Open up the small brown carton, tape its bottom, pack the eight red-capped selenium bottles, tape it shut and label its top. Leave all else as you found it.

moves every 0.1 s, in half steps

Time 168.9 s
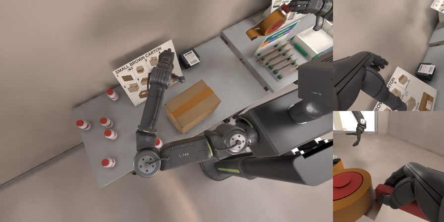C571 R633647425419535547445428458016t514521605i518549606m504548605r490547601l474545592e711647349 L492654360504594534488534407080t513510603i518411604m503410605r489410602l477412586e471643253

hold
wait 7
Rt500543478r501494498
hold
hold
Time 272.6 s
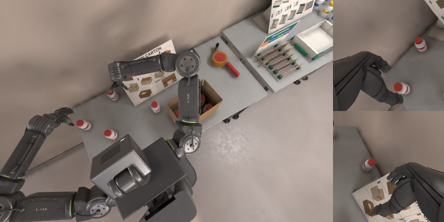C571 R421686353517598495423517562062t513502605i518576605m503576605r489577602l477578591e507631341 L359687308503600493535493407062t512498605i517424606m504424606r490423602l477423591e347643215

R378532545500482512500 L431534522502504501500
R380540544500482512500e394548506 L434540521502504501500
R383546543500482512500e393554501 L439546519e495518518
R385554544500484512500 L444550519499504502500
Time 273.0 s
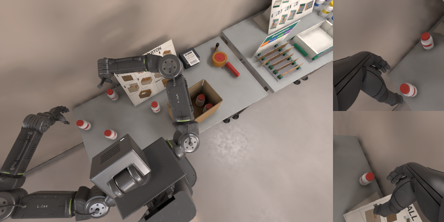C571 R402691361513599495417513554062t513502605i518576605m503576605r489577602l477578591e491637343 L348693312503600493533493406062t512498605i517424606m504424606r490423602l477423591e346646217

R386560542501484510500 L445554518
R388566542501484510500 L447558517499504502500
R398568537501486510500 L453556515
R427552526502490508500 L466542511502502501500
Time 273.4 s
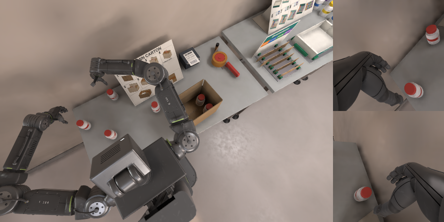C571 R384700367509599496412510547062t513502605i518576605m503576605r489577602l477578591e475649341 L340701315502600493531492405062t512498605i517424606m504424606r490423602l477423591e345649220

R460532515
hold
hold
hold
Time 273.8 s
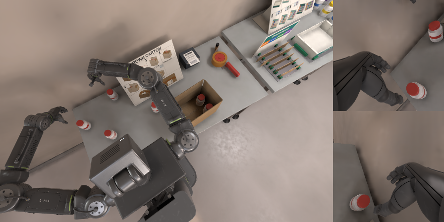C571 R379704369507600497411508545062t513502605i518576605m503576605r489577602l477578591e470654340 L337704315502600493531493405062t512498605i517424606m504424606r490423602l477423591e345651221

hold
hold
R503500499
hold
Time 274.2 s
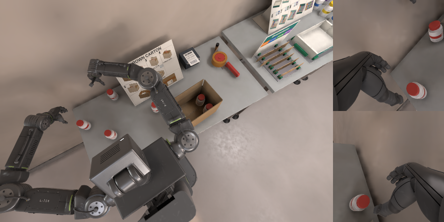C571 R379705370507600497411507545062t513502605i518576605m503576605r489577602l477578591e469654340 L337705316502600493531493405062t512498605i517424606m504424606r490423602l477423591e345651221

R506498501 L504498500
L504498502
L504498502
hold
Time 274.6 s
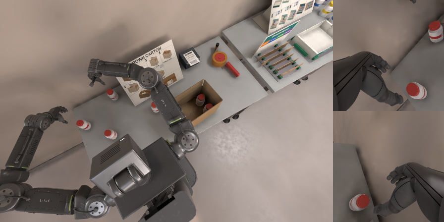C571 R379705370507600497411507545062t513502605i518576605m503576605r489577602l477578591e470654340 L337704316502600493531493405062t512498605i517424606m504424606r490423602l477423591e345651221

R503500499
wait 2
R504538497 L503538499
R505578496e495536504 L503578499e495524513
R506616494e493552505 L503616499e493536521
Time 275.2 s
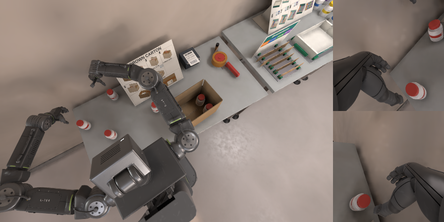C571 R379707370507600497411507545062t513502605i518576605m503576605r489577602l477578591e469656340 L337706316502600493531493405062t512498605i517424606m504424606r490423602l477423591e344652222

R504630493e489560503 L502630501e494542524
R504634493e487568500 L503634499e494550528
R504632493e484572496 L503632499e496548532
R506618494e483570493 L505618498e499534522
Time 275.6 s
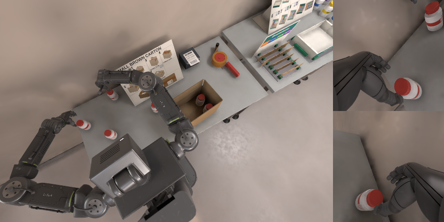C571 R379729369507600497411508545062t513502605i518576605m503576605r489577602l477578591e468665341 L337729316502600493531493405062t512498605i517424606m504424606r490423602l477423591e344659225

R505600496e484562491 L505600498e498542529
R505566496e489544492 L504566497e500530521
Re492524493
hold
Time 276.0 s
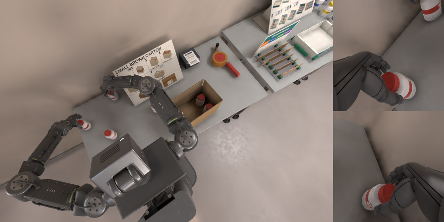C571 R379742369507600497411507545062t513502605i518576605m503576605r489577602l477578591e466672340 L337741316502600493531493405062t512498605i517424606m504424606r490423602l477423591e343664229

hold
hold
hold
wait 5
Rt500505500i500494500m500494500r500494500l500495501 Lt500496500i500504500m500505500r500505500l500506501
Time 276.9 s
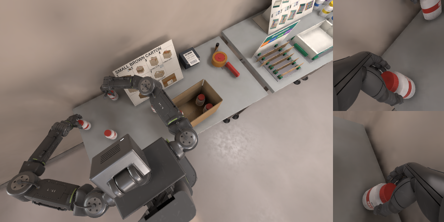C571 R379742368507600497411507545062t513502605i518576605m503576605r489577602l477578591e466672340 L337742316502600493531493405062t512498605i517424606m504424606r490423602l477423591e343664229

Rt500510500i500488500m500489500r500489500l500489501 Lt500491500i500510500m500511500r500511500l500511501
Rt500511500i500487500m500488500r500488500l500488501 Lt500490500i500511500m500512500r500511500l500512500
Rt500510500i500488500m500488500r500488500l500489500 Lt500490500i500511500m500512500r500512500l500507499
Rt500510500i500495500m500495500r500495500l500496500 Lt500491500i500510500m500506500r500505500l500506499
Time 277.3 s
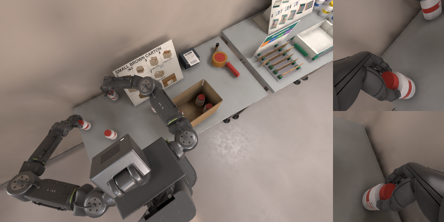C571 R379742369507600497411507545036t513513605i518561605m503563606r489562602l477563592e466672340 L337742316502600493531493405038t512488605i517437606m504436606r490437603l477437592e343664229

Rt500508500i500495500m500500499r500495500l500496500 Lt500491500i500506500m500501500r500505500
Rt500506499m500497499r500495500l500496500 Lt501495499i500503499m500504498r500506500l500505500
Rt501520495i500489498m500492498r500496500 Lt502481495i500510497m500508497
Rt502526492i499486496m500489498r500496499 Lt503473492i500515496m500511497
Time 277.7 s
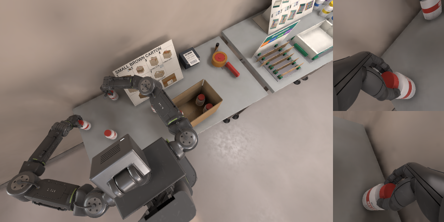C571 R379742369507600497411507545032t513516605i518558605m503564605r489559603l477559592e466672340 L337742316502600493531493405034t513486605i518440605m503437605r490443603l477442592e343664229

Rr501495499 Li500513496
R505498498t501527491i499485495m501486496l500496500 Lt501473492i499516496m500513497r500505498l500503500
Lr500506498
Lm501514496
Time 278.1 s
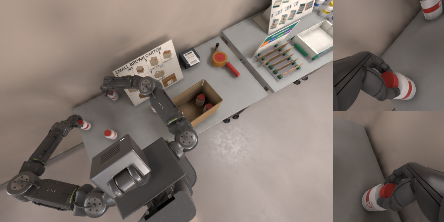C571 R379742369506600497411507545031t514517604i517558605m503563605r489559603l477556592e466672340 L337742316502600494531493405033t513485604i517441605m503437606r489444602l477444592e343664229

Rt500525492i500487496m501487497 Li500515496r501504499
Rt500524493i500487497
Rt499523493i499488497m501488497 Lt500474493i500513497m501512497r501503499
Rt499522494i499490497 Lt500475493
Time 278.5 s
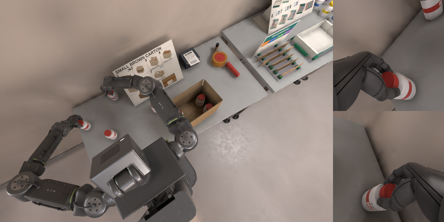C571 R379742369506600497411507545031t514516605i518557605m503563606r490558603l477555592e466672340 L337742316502600494531493405033t513485605i518441605m503437606r490444602l477445592e343664228

R504496497t499520495i499491498m500489497r500496499 L504496500t500477494i499512497m500511497
R504484497t499519496i499492498m500490498e496492498 L504486500t500478494i499511497r500502499e501488507
R503468499t499518496i499493498r500497499e496476498 L504468500t500479495m500510497e500470504
R503448499t499517496m501491498e498458499 L503448499t499480495i499510497e500454504
